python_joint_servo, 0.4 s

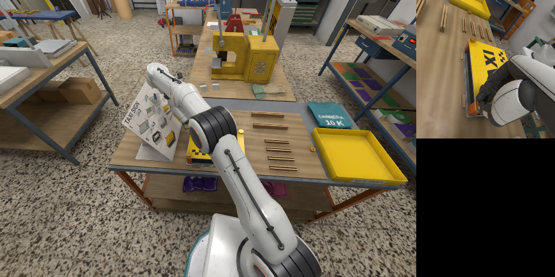R joints -44 54 48 -74 143 100, 563 361 105, 6 -3 -100, -38 -93 0, 1, tips 20 57 173, 33 72 176, 8 85 177, -14 60 80, -31 59 73. Torso joints 507. Base. Head 11 51. Camera 17 173 708, 62 12 -78, 20 -98 0
arm.servo_j([-0.766, 0.941, 0.844, -1.299, 2.498, 1.742])
arm.gripper.move(0.001)
arm.move_thumb(0.020, 0.057, 0.173)
arm.move_index(0.033, 0.072, 0.176)
arm.move_middle(0.008, 0.085, 0.177)
arm.move_ring(-0.014, 0.060, 0.080)
arm.move_little(-0.031, 0.059, 0.073)
torso.move(0.507)
base.move(0.000, 0.000, 0.000)
head.move(0.200, 0.887)

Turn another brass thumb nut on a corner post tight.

arm.servo_j([-0.767, 0.953, 0.842, -1.291, 2.506, 1.741])
arm.gripper.move(0.026)
arm.move_thumb(0.021, 0.042, 0.176)
arm.move_index(0.035, 0.091, 0.178)
arm.move_middle(0.008, 0.092, 0.178)
arm.move_ring(-0.014, 0.057, 0.093)
arm.move_little(-0.030, 0.057, 0.080)
